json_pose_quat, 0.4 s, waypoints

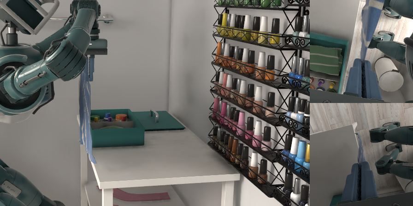R 269 -225 1030, 0 0 -100, -100 0 0, 3. L 264 40 1028, -1 0 -100, -100 0 1, 3. Base. Camera 129 -1768 1273, 22 95 -20, 98 -22 2
{"right": {"position": [0.269, -0.225, 1.030], "rotation": [0.001, 0.707, -0.707, -0.001], "gripper": 0.003}, "left": {"position": [0.264, 0.040, 1.028], "rotation": [0.003, 0.705, -0.709, -0.001], "gripper": 0.003}, "base": [0.000, 0.000, 0.000]}

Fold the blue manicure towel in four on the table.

{"right": {"gripper": 0.005}, "left": {"gripper": 0.005}}
